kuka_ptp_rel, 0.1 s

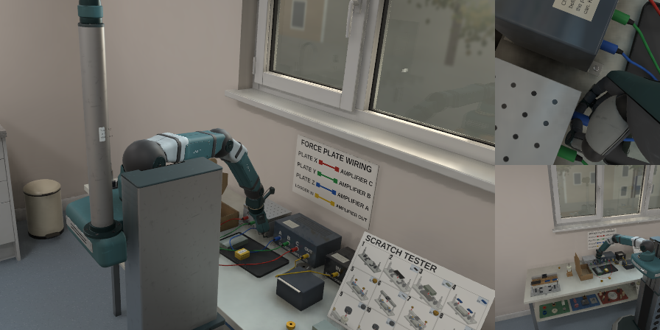R joints 71 90 52 22 128, 301 -644 32, 64 -40 -66, -69 8 -72, 1, tips 16 36 105, 19 58 107, 6 45 63. Torso joints 872. Base. Camera -1077 571 1012, 72 -59 -36, -62 -79 6

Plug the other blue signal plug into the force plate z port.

PTP_REL {A1 -0.05, A2 -0.48, A3 1.07, A4 -0.62, A5 0.04}
GRIP(0.0)
